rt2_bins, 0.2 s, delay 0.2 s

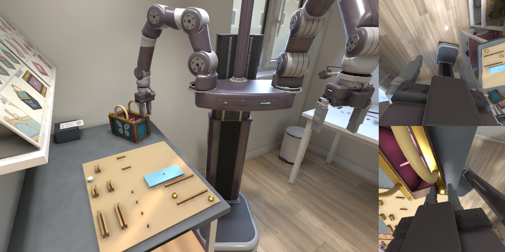R -88 -480 141, 0 0 -100, -75 66 0, 29. L 425 163 325, 0 0 -100, 0 -100 0, 94. Base. Camera 923 -259 578, -89 2 -45, 1 100 1

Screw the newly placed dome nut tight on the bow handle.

0 128 128 128 128 128 213 176 128 128 128 128 128 128 0 128 128 128
